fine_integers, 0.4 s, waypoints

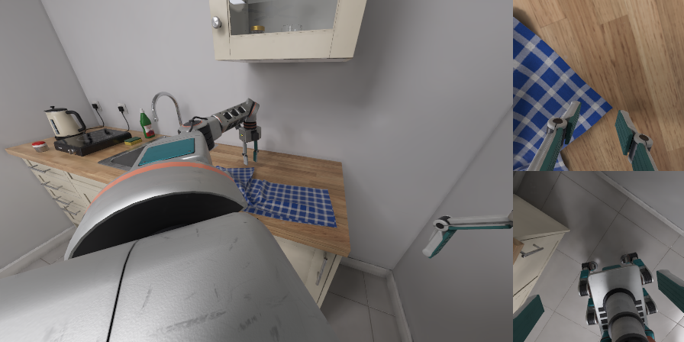R 416 44 1132, 0 0 -100, 0 -100 0, 144. L 399 849 967, 0 0 -100, 97 23 0, 51. Camera 87 82 1392, 35 78 -51, 91 -41 0
41636,4361,113214,-31411,6,18,14388,39882,84935,96735,19489,24640,44,5072

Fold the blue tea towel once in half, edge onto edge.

41646,4382,113203,-31410,-1,22,14400,40562,84536,93904,16803,26558,32,5076
